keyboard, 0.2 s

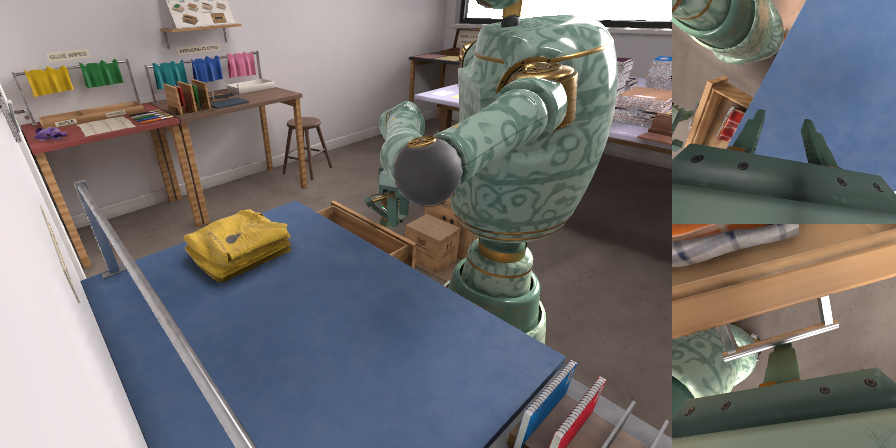R 128 722 1177, -21 98 4, -59 -16 79, 0. L 124 443 799, 0 100 0, -53 0 -85, 50. Base. Camera 1376, -2 50 87, 100 4 0

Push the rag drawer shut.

R> a16 s12 j1
